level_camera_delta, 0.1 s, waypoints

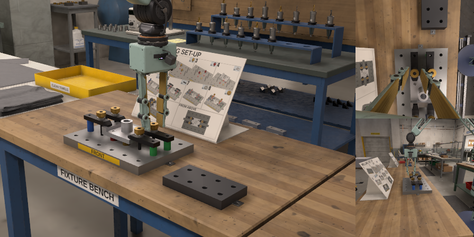R -70 479 1404, 0 100 0, -78 0 -62, 42. Camera 1436, 0 32 95, 100 -1 0

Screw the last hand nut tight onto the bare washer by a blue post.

R500501500499502500462
